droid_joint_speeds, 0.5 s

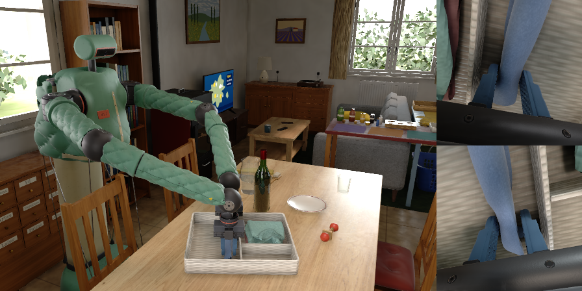R joints 87 28 -114 56 102 -67 -91, 1008 -292 33, 0 0 -100, 89 46 0, 30. L joints 86 -1 -113 53 101 -69 -10, 934 -151 32, -1 0 -100, -89 -46 0, 30. Torso joints 699. Base. Camera 1547 -1337 811, -47 83 -30, 87 49 0

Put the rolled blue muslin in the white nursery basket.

[0.03, 0.01, 0.00, 0.02, 0.01, -0.03, 0.01, 0.72, 0.04, 0.01, 0.01, 0.02, 0.02, -0.02, 0.00, 0.73, 0.001, 0.000, 0.000, 0.000]
